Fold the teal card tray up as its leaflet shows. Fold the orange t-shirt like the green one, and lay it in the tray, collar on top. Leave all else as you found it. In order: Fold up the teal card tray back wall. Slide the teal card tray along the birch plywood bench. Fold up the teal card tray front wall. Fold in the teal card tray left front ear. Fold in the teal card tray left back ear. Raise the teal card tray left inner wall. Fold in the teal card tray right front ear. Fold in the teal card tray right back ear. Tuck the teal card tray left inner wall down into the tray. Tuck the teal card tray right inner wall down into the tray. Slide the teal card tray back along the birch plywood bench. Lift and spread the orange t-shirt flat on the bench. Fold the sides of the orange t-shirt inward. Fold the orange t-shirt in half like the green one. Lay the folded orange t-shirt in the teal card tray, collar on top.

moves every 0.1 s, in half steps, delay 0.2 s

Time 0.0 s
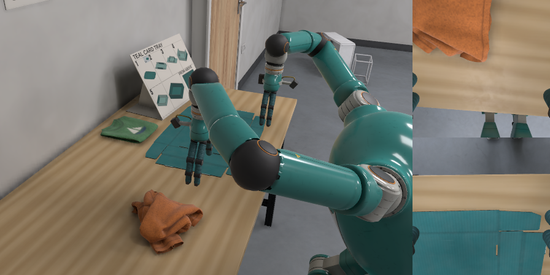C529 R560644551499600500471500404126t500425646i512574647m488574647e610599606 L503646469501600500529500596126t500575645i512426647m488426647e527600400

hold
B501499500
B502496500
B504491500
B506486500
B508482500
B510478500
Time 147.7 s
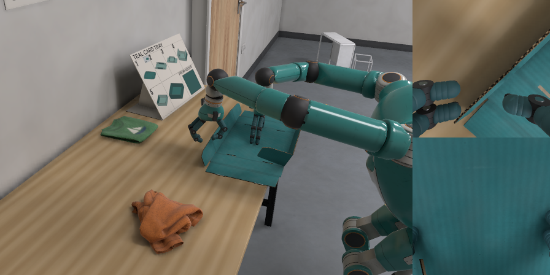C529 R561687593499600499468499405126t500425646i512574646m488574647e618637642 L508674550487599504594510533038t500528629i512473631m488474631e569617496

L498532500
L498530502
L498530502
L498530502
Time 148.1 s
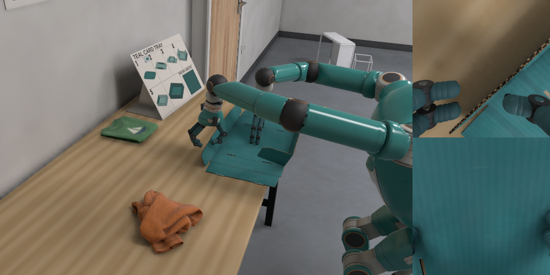C529 R561687593499600499468499405126t500425646i512574646m488574647e618637642 L508679550487599504594510533038t500528629i512473631m488474631e568620495

L500526500
Rt500506502 L513512496500496498500
L525496491500490498500t500499500
L527486492501482496500
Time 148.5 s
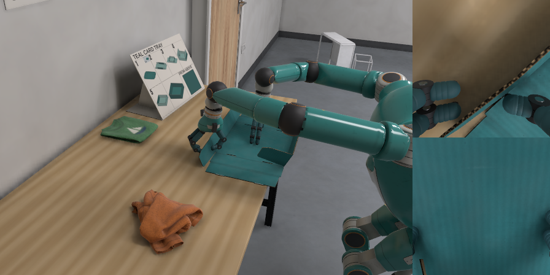C529 R561687593499600499468499405126t500425646i512574646m488574647e618637642 L508685550487599504594510534038t500528629i512473631m488474631e568623495

L525486495501478494500
L524486501501476494500
L526486505501474494500m500500499
L527488508501472492500
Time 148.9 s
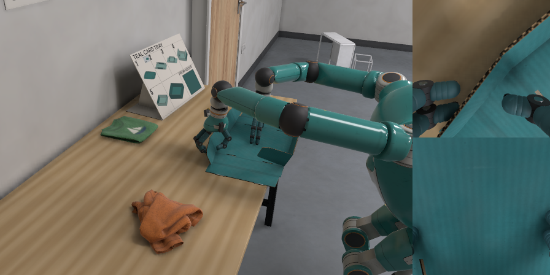C529 R561687593499600499468499405126t500425645i512574646m488574647e618637642 L514683548490599503589508544037t500528629i512473631m488474631e567620490

L527488512501472492500m500500499
L526488518501472494500
Ri500496502 L528490520499472494500e507484511
L539492509499472494500e505480495
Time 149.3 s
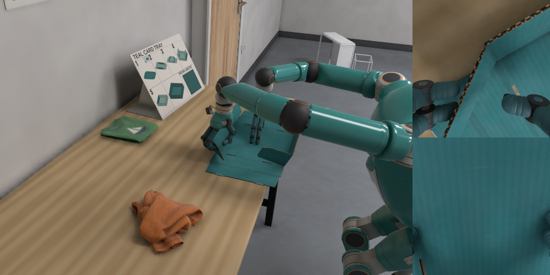C529 R561687593499600499468499405126t500425645i512574646m488574647e618637642 L520680550494600502578503562037t500528629i512473631m488473631e568617489

L550494503499472494500e505478480
Rm500496501 L541494511499472494500e502488500
L524496529499472494500
Rt500507503 L511498540501472496500
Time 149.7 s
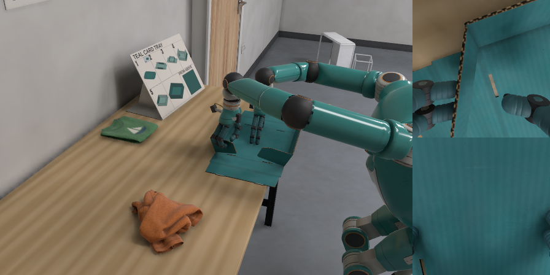C529 R561687593499600499468499405126t500425645i512574647m488574647e618637642 L528678552497600501564501577037t500528629i512473631m488473631e569613488

L507500541500474498500
L503502539500474498500
L501504536500476498500
Rm500497502 L498504534500482500500i500501500
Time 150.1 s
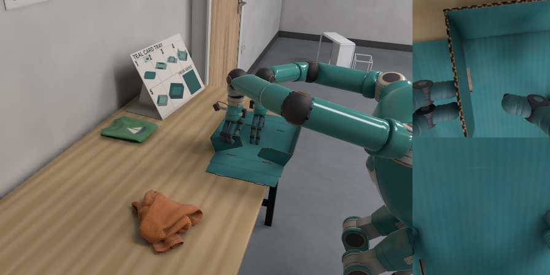C529 R561687593499600499468499405126t500425645i512574647m488574646e618637642 L533677559500600500546500589037t500528629i512473631m488473630e570613495

L496504532500488500500
L494506527500494500500
L495508524
L493506519i500502499
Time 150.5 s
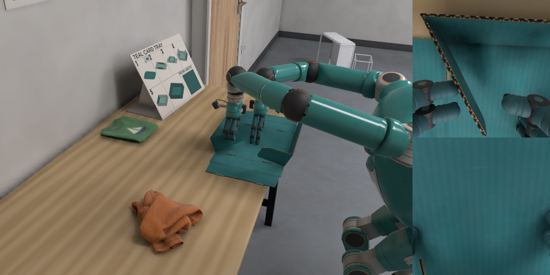C529 R561687593499600499468499405126t500425646i512574647m488574647e618637642 L533678567501600500533499594038t500528629i512472631m488473630e571615503

Rt500506502 L494504515
Ri500496501 L497504510
hold
hold
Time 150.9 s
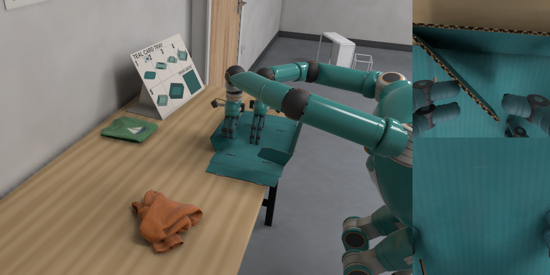C529 R561687593499600499468499405126t500425646i512574647m488574647e618637642 L532679571501600500532499595037t500528629i512473630m488473630e573617509

Ri500496501 Li500501500
hold
Rm500497501
L498500498
L502496482
Ri500496502 L505494462500504500500
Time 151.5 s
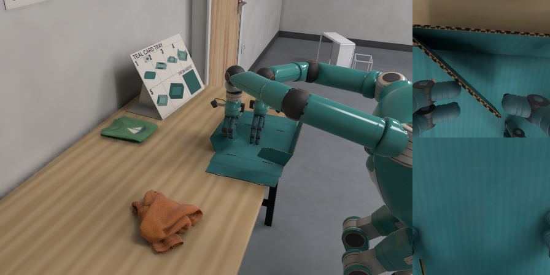C529 R561687593499600499468499405126t500425645i512574646m488574647e618637642 L532679571501600500532499595037t500528629i512474630m488473630e573617509

Rm500496501 L502494452i500500501
L496496451500504500500
L490500454500506500500i500499500
L479504457
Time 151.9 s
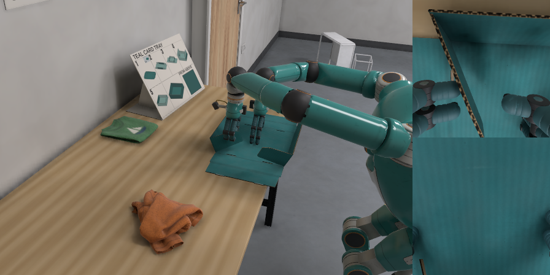C529 R561687593499600499468499405126t500425645i512574646m488574647e618637642 L533677563500600501534499594037t500528629i512474631m488473630e571614500

L456506468498506498500
L436508479498508498500
Rm500497501 L440512480500508500500
L457508476
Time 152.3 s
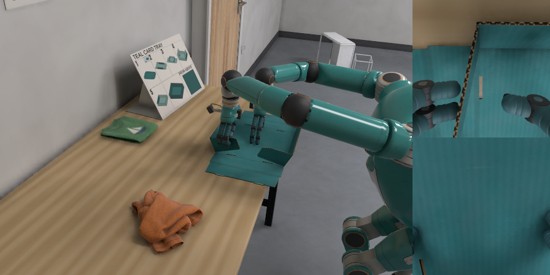C529 R561687593499600499468499405126t500425645i512574647m488574646e618637642 L526678555501600500539500592037t500527629i512473630m488473630e569615494

L477484479500498500500
Rt500507503i500496502 L492462485500490500500
L498450488500486500500
L500452484500486500500
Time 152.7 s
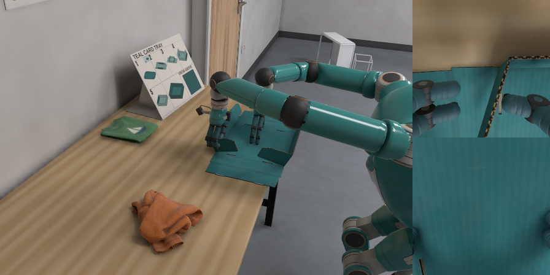C529 R561687593499600499468499405126t500425645i512574647m488574646e618637642 L518676550501600500539499592037t500527629i512473630m488473630e569618496

Rm500497502 L514470470498482500500e506466456
L532486456500478500500
L541494447500476500500
L542494445500478500500
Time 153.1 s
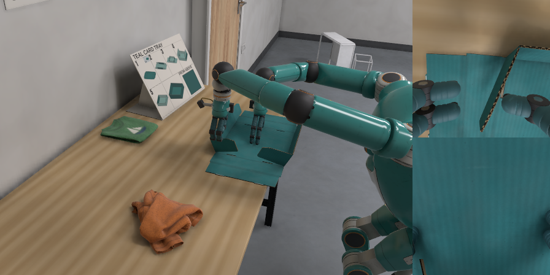C529 R561687593500600499468499405126t500425646i512574647m488574646e618637642 L520668545500600500527500596037t500527629i512473630m488473630e570611491

L541494447498478498500
Ri500496501 L541494449500476498500
Rt500506502 L541494449500476498500
L539494451500480498500
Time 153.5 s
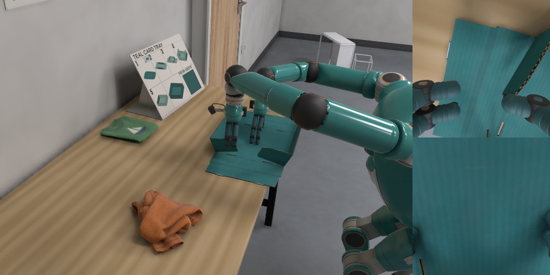C529 R561687593499600499468499405126t500425646i512574647m488574647e618637642 L530666533500600500510500599037t500527629i512473630m488473630e571606473

L524496469498488498500
hold
hold
hold
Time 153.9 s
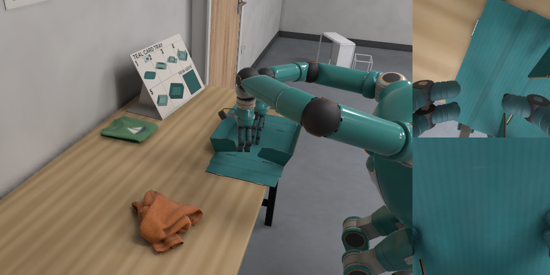C529 R561687593499600499468499405126t500425645i512574647m488574647e618637642 L537664525500600500498500600037t500527629i512473630m488473630e574604460

Rm500496501 L509506495504488503500
L520512488507474507500
L524514485507470509500
L524514487507470509500
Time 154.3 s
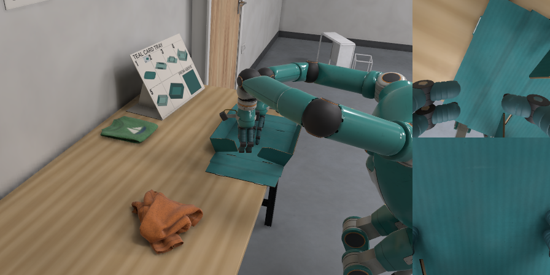C529 R561687593499600499468499405126t500425645i512574646m488574647e618637642 L538665524499600502491498600037t500527629i512473630m488473630e575603459

L524512489507472507500
Rt500507503m500497501 L524512489507472507500t500501500e518490468
L524512487507470507500e518492470
L524512487507470507500
